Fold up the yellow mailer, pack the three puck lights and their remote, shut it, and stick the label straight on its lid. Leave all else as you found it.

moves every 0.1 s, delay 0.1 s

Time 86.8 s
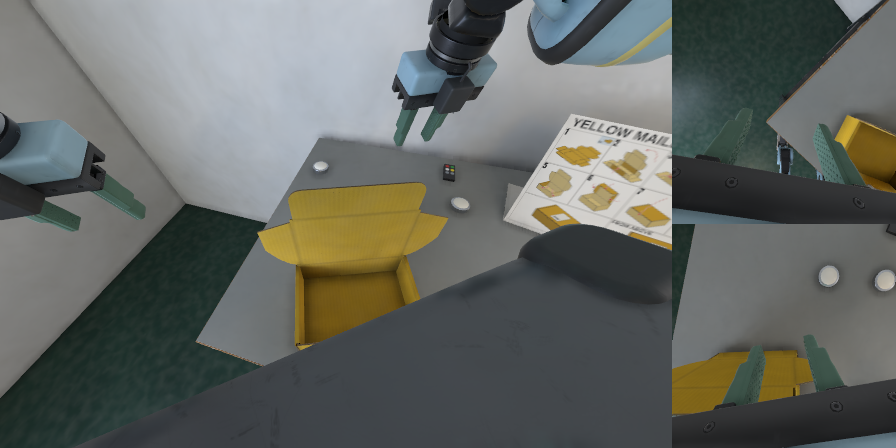C552 R537555342495597524597499525042e612517308 L425556295492597521596502529066e373518233 E479552

R541527539503510500507e520519489
R542528539503510500500e516519491 L500501500
R541528540504510500507e513516492
R541528539504510500500e509513494
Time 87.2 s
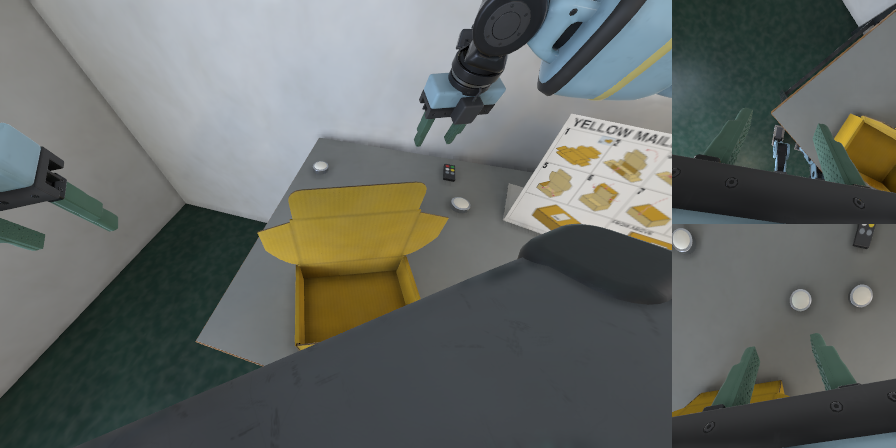C552 R554567358499596528599499510055e620525304 L422555290492598520593500536066e371517228 E479552

R540528539503510500506
R540529539503510500500
R540529539504510500500
R539529538504509500500
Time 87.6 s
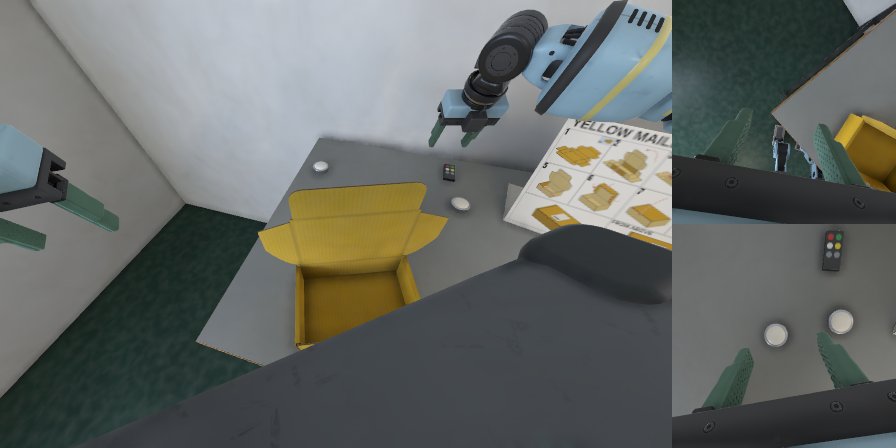C552 R572579375503595532600498495068e623530302 L422555290492598519593500536066e371517228 E479552

R537529537504509500500
R534528535504509500500e492505509
R531528533503509500503e489505511 L500500500
R527526530503508500500e488506511
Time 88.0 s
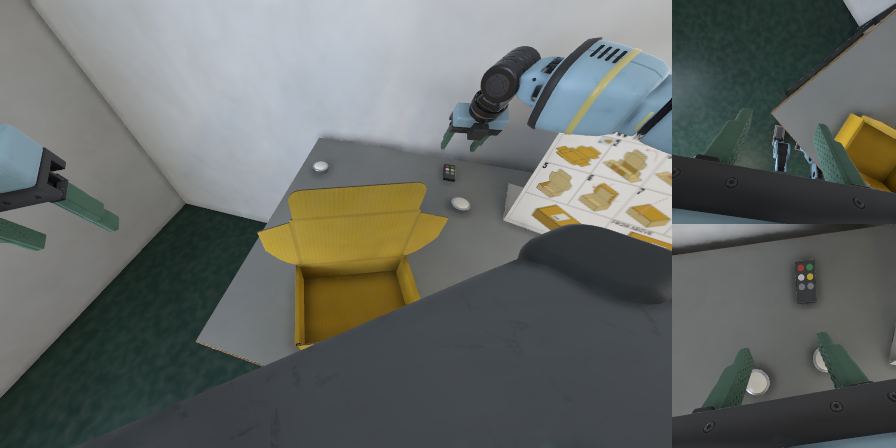C552 R591593392509593536598499480069e620535305 L422555290492598519593500536066e371517228 E479552

R523526526503507500500e487508512
R518525523503506500500
R513525518502505501500
R506515511501503501500
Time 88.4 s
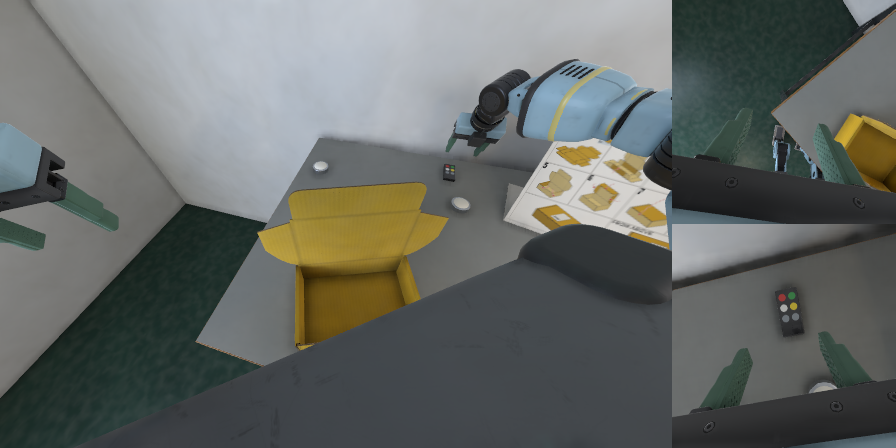C552 R600603402513592538596499471071e616537309 L422555290492598519593500536066e371517228 E479552

R501505504
hold
hold
hold
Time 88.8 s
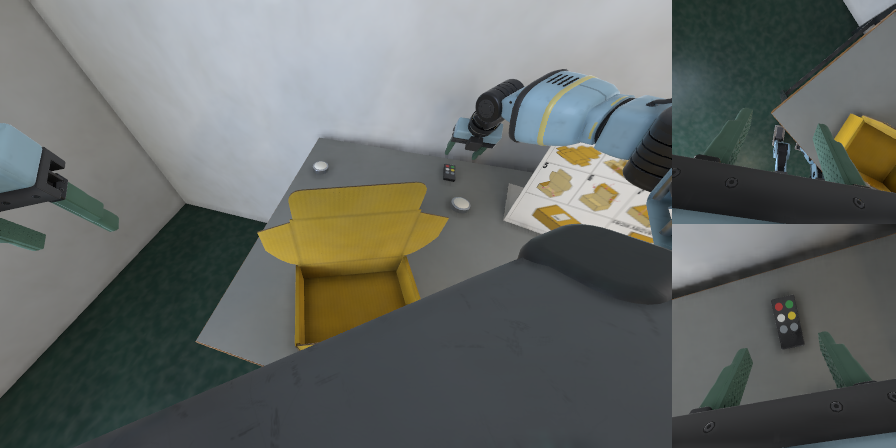C552 R602607404513591538595500468071e613539311 L422555290492598519593500536066e371517228 E479552

R502512504
R505523508
R506531510
R506532511
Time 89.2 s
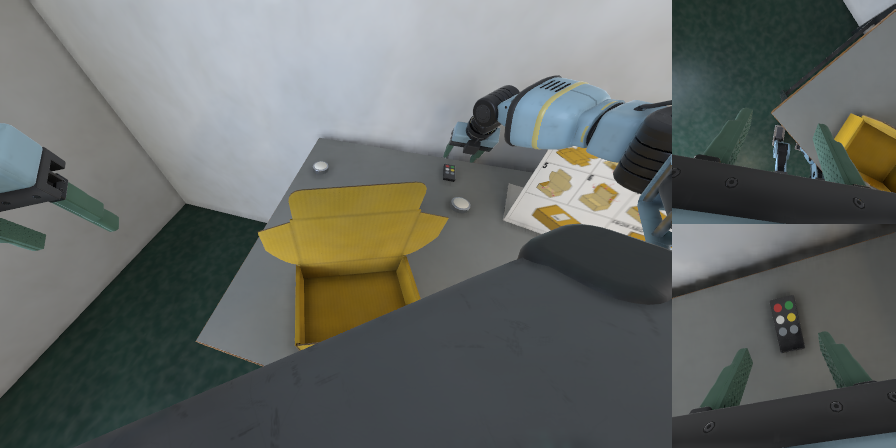C552 R603612406513592538595500468071e611542313 L422555290492598519593500536066e371517228 E479552

R505532510
R504531509
R503526507
R502519505
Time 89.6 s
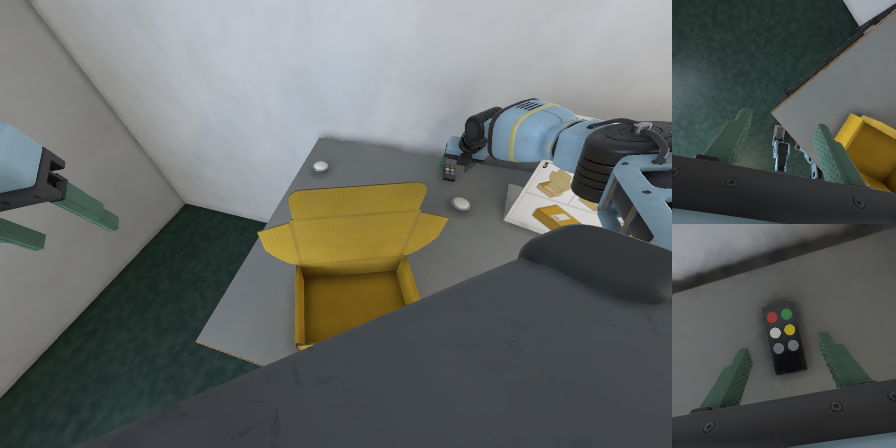C552 R605626410513592538595500468071e603550317 L422555290492598519593500536066e371517228 E479552

R501510503
hold
hold
R500499500501500500463
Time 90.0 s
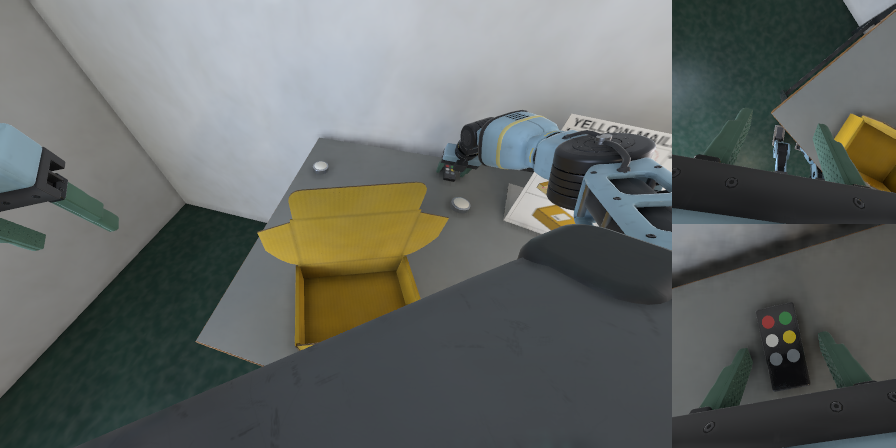C552 R606631412513591538595500469071e599554318 L422555290492598519593500536066e371517228 E479552

hold
hold
hold
hold
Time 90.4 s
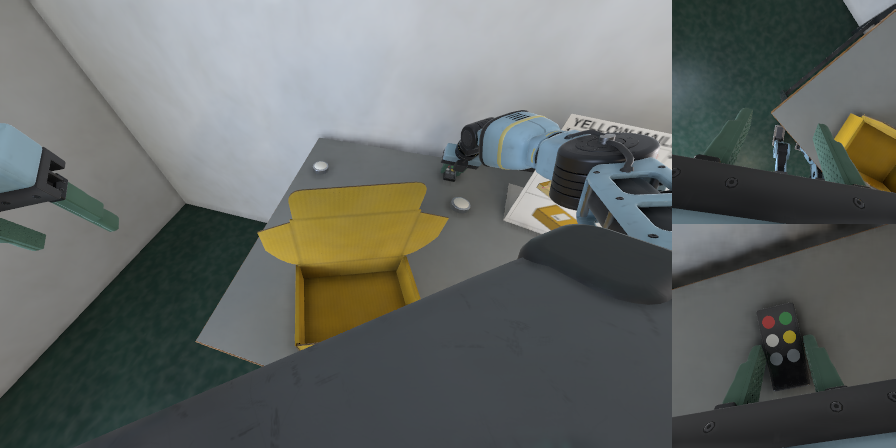C552 R606631412513591539595500469040e600554318 L422555290492598519593500536066e371517228 E479552

hold
R500500500500500500493
R500500500500500500504
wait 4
R500488500e503490501 L500481500
R499474500499499500500 L500464500
R496459496499497500500 L501471500
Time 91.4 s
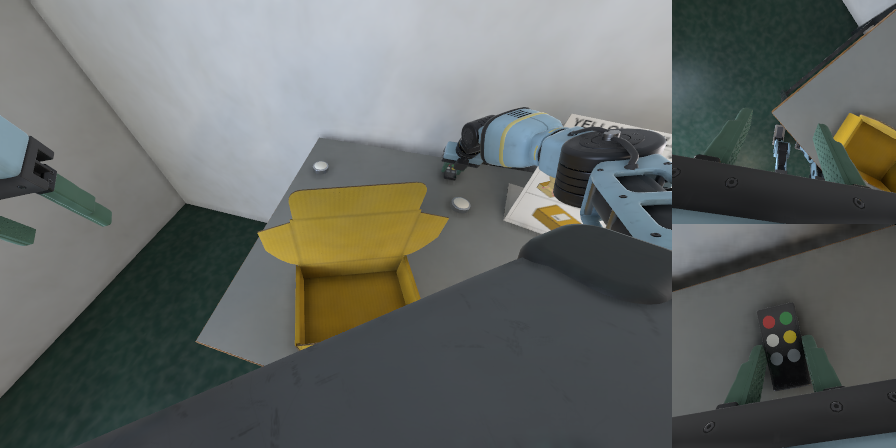C552 R606628412513591539595500469039e601553318 L422550290492598520593500536066e371516228 E479552

R491454490498494500500
R484451484498493500500
R477453478497492500500
R472456472497492500500e521476485
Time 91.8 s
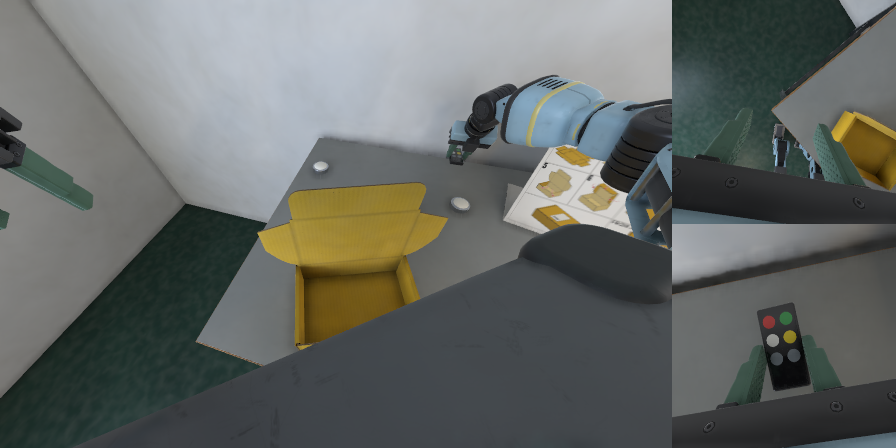C552 R600608407510592538597499477039e610542314 L422545290492598519593500536066e373513228 E479552

R468458468497492500500
R465460465497492500500
R463462463496491500500
R462464462496491500500
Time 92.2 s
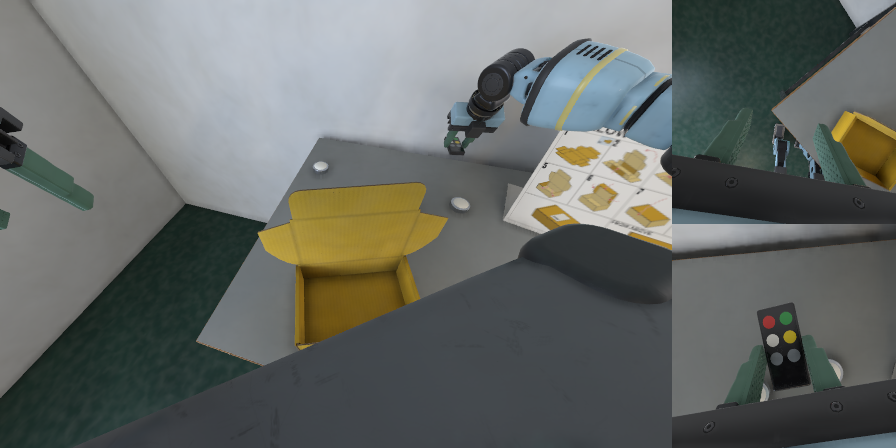C552 R586590393505593535599499489039e618534307 L422545290492598519593500536066e373513228 E479552

R461466461497491500500
R460467460497491500500e502488496 Le500500500
R459469460496491500500e498486499
R458470459496491500500e495487502
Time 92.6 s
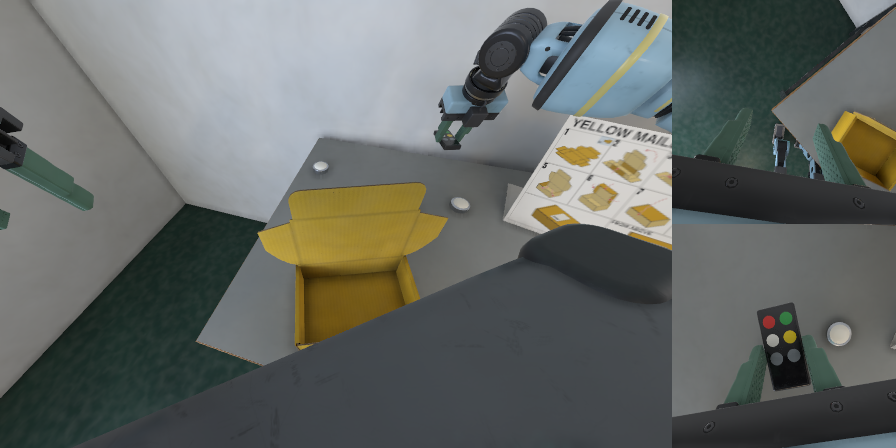C552 R567574374501595532600498504039e621528303 L422545290492598519593500536066e373513229 E479552

R457471458496492500500e491486505
R457472458496492500500e489484506
R457473459497491500500e486484508
R459475459497491500500e484482508
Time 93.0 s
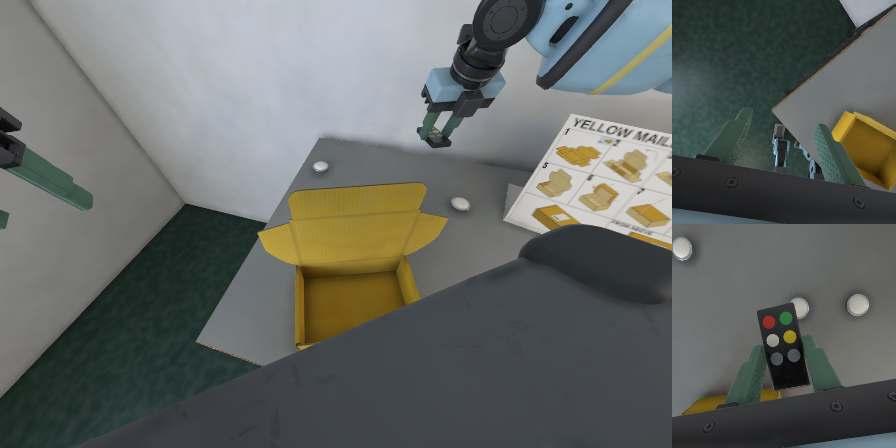C552 R549562357497596528599498516039e617522305 L422545290492598519593500536066e373513228 E479552

R460476460496492500500
R462478463496492500500
R464480465497493500500
R468482468498494500500
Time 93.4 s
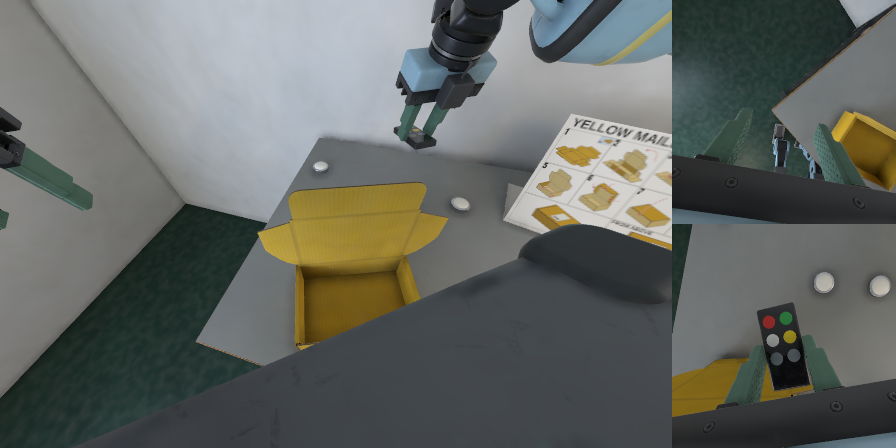C552 R535553342495597523597499526039e611516308 L422545290492598519593500536066e373513228 E479552

R470484470498494500500e480481505
R473486473498494500500
R476488477498495500500
R486493486
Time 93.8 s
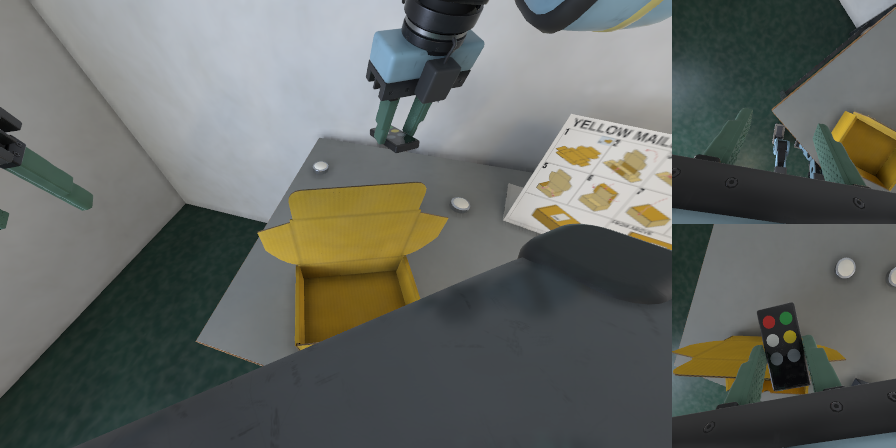C552 R521546329493598520594499535039e600507311 L422545290492598519593500536066e373513229 E479552

R495497495499499501500 L500500500
hold
hold
hold
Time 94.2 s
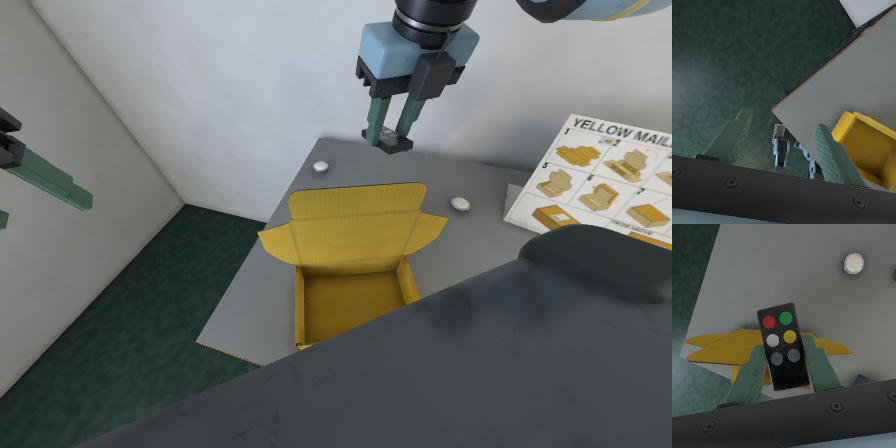C552 R520545328492598519593500536039e599506311 L422545290492598519593500536066e372513228 E479552

hold
B500501495
B500501485
B500502473
B501503463
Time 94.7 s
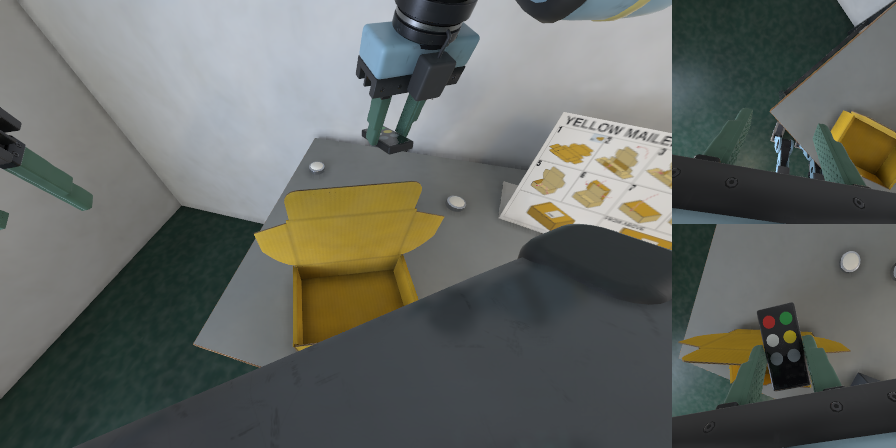C552 R520545328492598519593500536039e598506312 L422545290492598519593500536066e373513227 E479552

B501504454
B501505446
B501506438
B502506431
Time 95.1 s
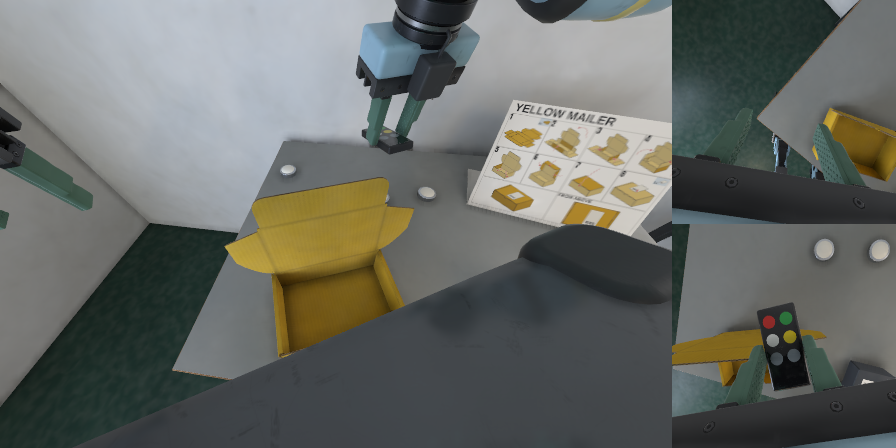C552 R520545328492598519593500536039e597506313 L422545290492598519593500536066e373513225 E479552

B502506426
B502506423
L500500500 B502507421
B502507420
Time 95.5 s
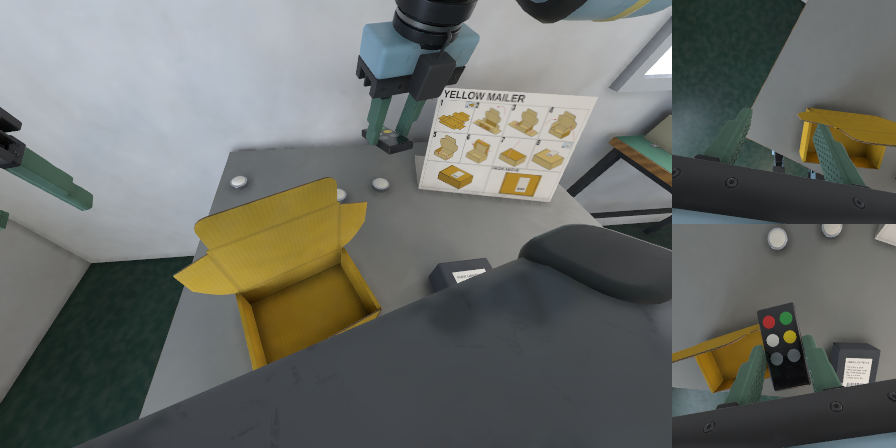C552 R520545328492598519593500536039e597506314 L422545290492598519593500536066e372513224 E479552

B502507421
B502507424
B502506428
B502505433
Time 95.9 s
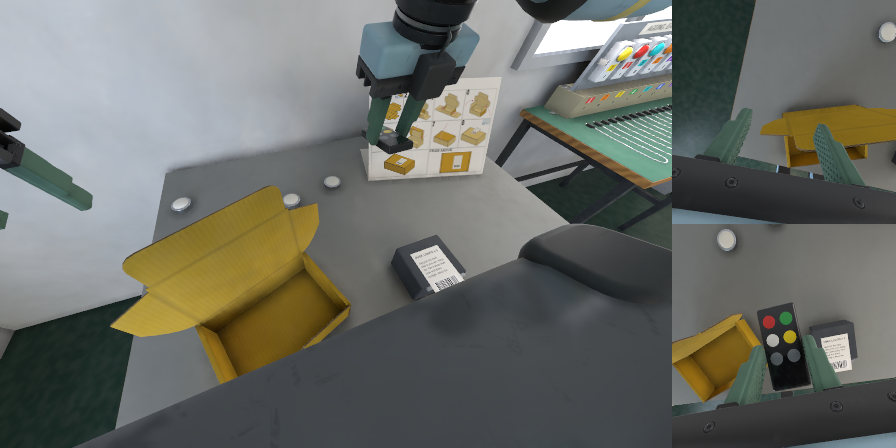C552 R520545328492598519593500536039e597506314 L422545290492598519593500536066e372513225 E479552

B501505440
B501505448
B501504457
B501503466
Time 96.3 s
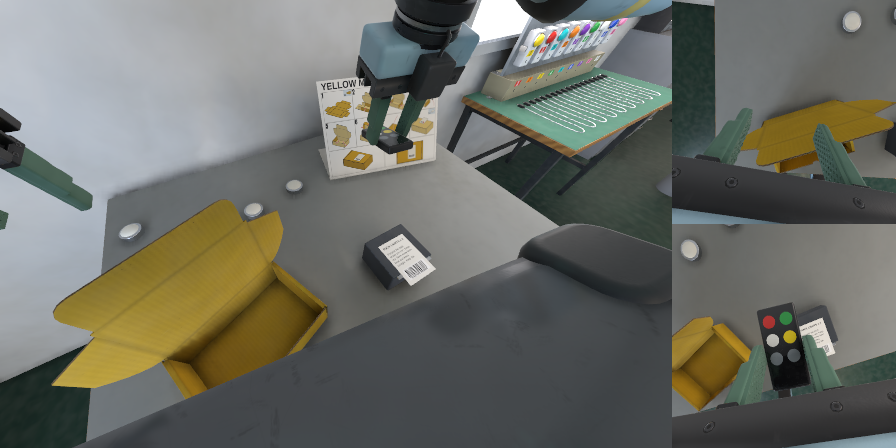C552 R520545328492598519593500536039e598506313 L422545290492598519593500536066e372513226 E479552

B500502477
B500501488
hold
hold
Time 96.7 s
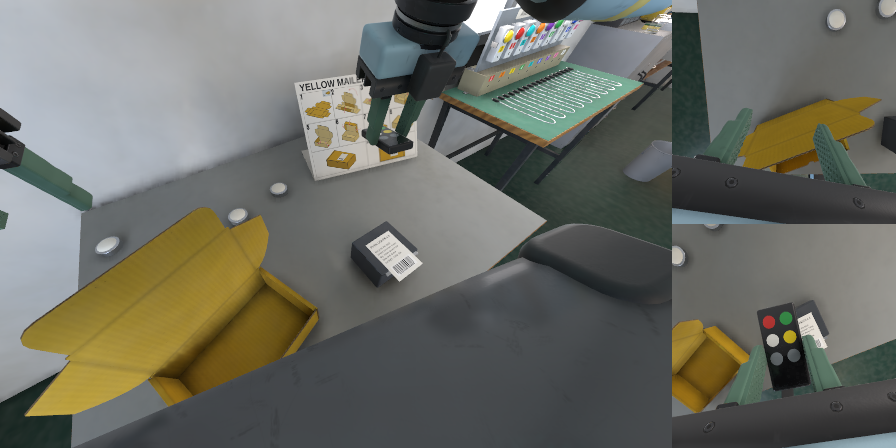C552 R520545328492598519593500536039e599506312 L422545290492598519593500536066e372513228 E479552

hold
hold
hold
R493507492
R486514485500499500500
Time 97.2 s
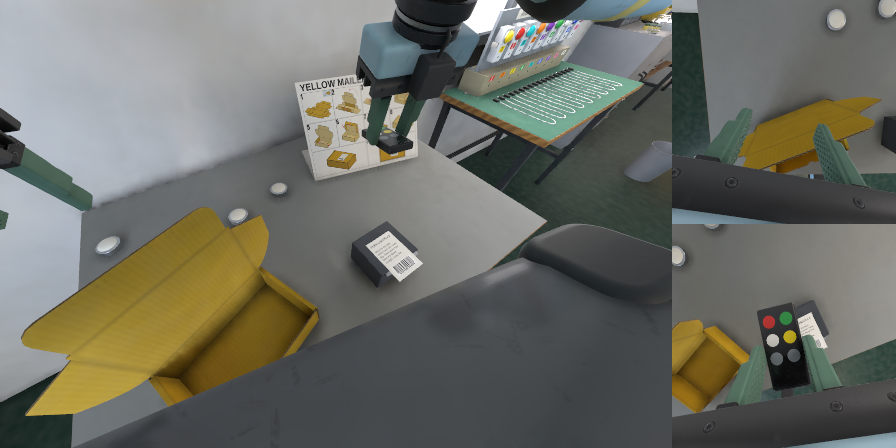C552 R520545327492598519593500536039e598506312 L422545290492598519593500536066e372513228 E479552

R481518481500492500500
R480519480500484501500
R479520479500476501500
R478521478500470501500e488507508
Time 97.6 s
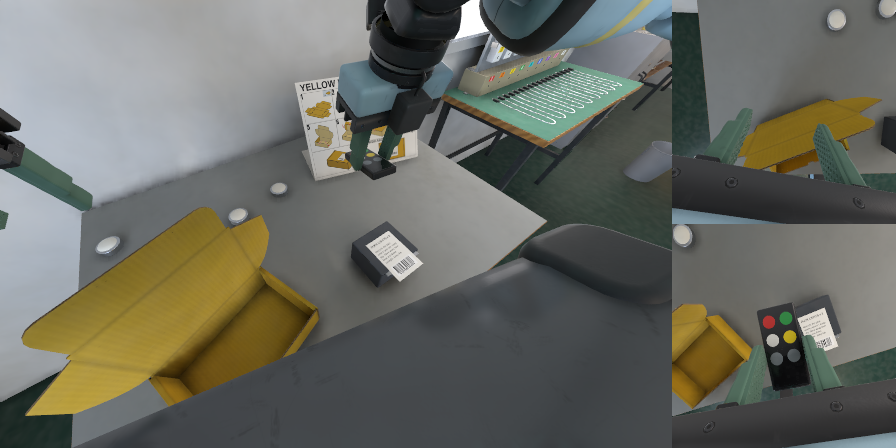C552 R513552320490598519588500547039e595507314 L422545290492598519593500536066e373513228 E479552

R477522477500467501500
R477522476500466501500
R477523476500466501500
R477523476500466501500e480513511
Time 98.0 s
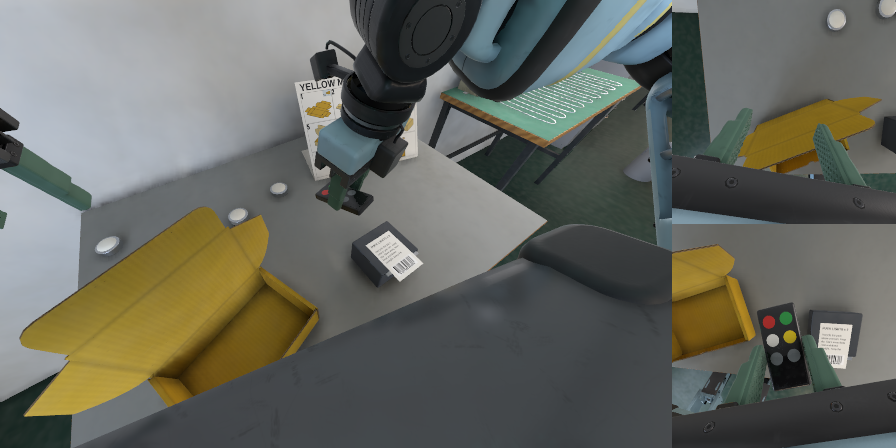C552 R503561310482598512557501582039e588511318 L422545290492598519593500536066e373513228 E479552

R477523476500466501500e477512510
R477523476500466501500e476513510
R477524476499466502500e475516510
R478525477499466502500
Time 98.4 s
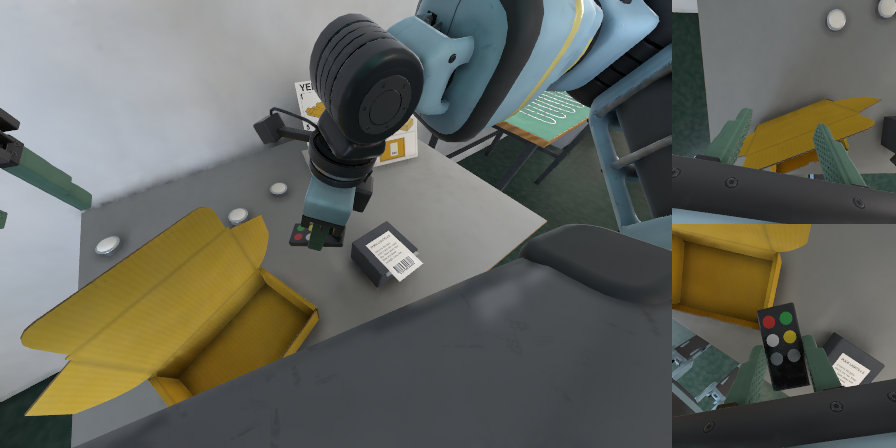C552 R493572300477597502510501600039e578517323 L422545290492598519593500536066e373513228 E479552

R479525477500466501500
R479523478501466501500
R479524479500467501500
R480524480500468502500e470518502
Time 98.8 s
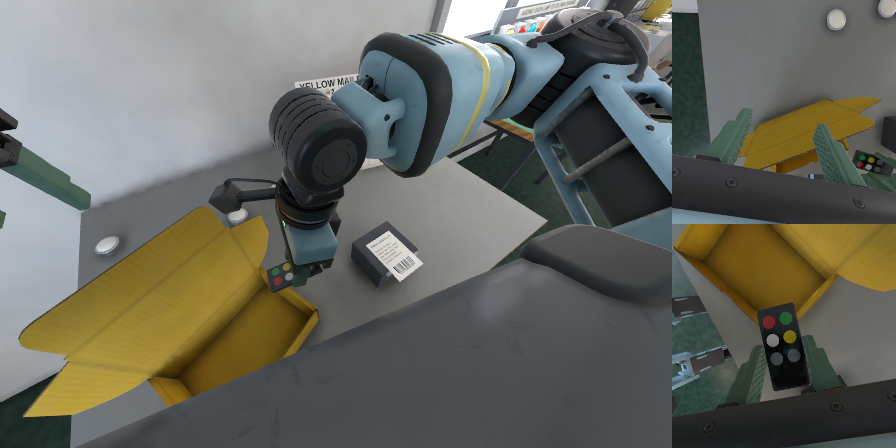C552 R484582290479597489460501591039e566525326 L422545290492598519593500536066e373513228 E479552

R482523483500470502500e472516500
R484522485500474501500
R486522487500482500500
R486520490501490501500
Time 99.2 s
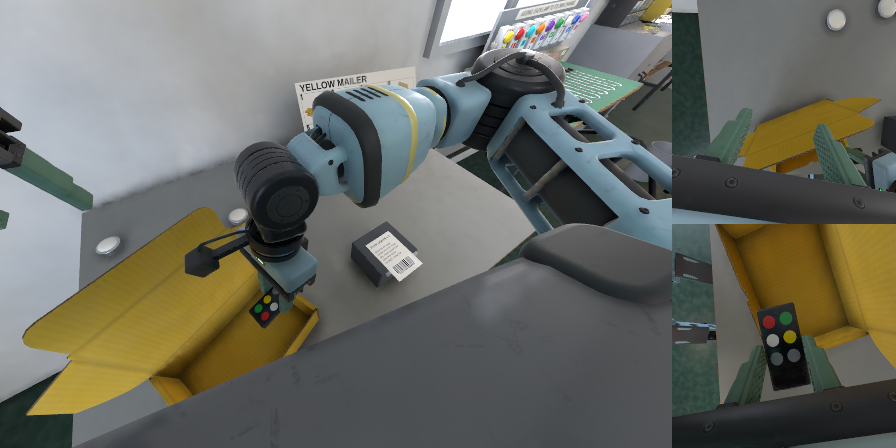C552 R475594282485597480422501562039e550535327 L422545290492598519593500536066e373513228 E479552

R488519494501495501500
R490518497
R494511499
hold
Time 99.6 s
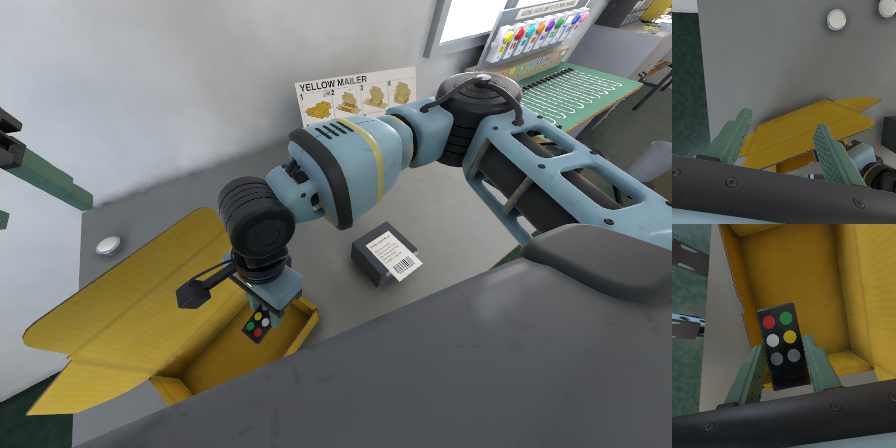C552 R470602280486597480418500557039e545540326 L422545290492598519593500536066e373513228 E479552

hold
hold
hold
R499514501
R498529502e497515499
